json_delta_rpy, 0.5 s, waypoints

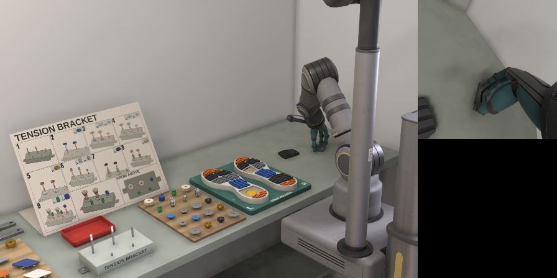R 462 -301 13, 0 0 -100, 23 -97 0, 39, tips 13 12 105, 17 65 106, 3 64 105. Base. Camera -843 1229 844, 73 -57 -37, -63 -78 -4

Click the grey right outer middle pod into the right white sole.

{"arm": {"position": {"x": -1.0, "y": 37.1, "z": 35.0}, "rotation": {"roll": -0.2, "pitch": -0.2, "yaw": -0.8}, "grip": 0.27, "thumb": {"thumb_x": 1.0, "thumb_y": 12.4, "thumb_z": -1.4}, "index": {"index_x": 0.0, "index_y": -7.8, "index_z": -1.3}, "middle": {"middle_x": 0.0, "middle_y": -5.0, "middle_z": -1.3}}, "base": {"forward": 0.0, "left": -0.3, "turn_left": 0.0}}
